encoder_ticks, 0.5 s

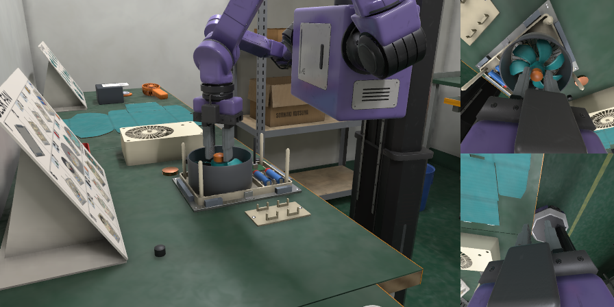R joints 137 113 53 139 32 137 -143, 312 -385 918, 0 0 -100, -85 -53 0, 31. L joints 155 3 18 126 -9 -38 98, 392 153 884, 0 0 -100, 84 -55 0, 32. Torso joints 693. Base. Camera 508 963 1163, -16 -93 -32, -98 17 -1
3610,3334,2648,3625,2417,3607,420,31,3817,2078,2256,3487,1943,1620,3166,32,693,0,0,2048

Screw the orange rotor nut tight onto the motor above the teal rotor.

3611,3334,2647,3624,2418,3606,420,31,3821,2064,2250,3487,1971,1624,3205,22,693,0,0,2048
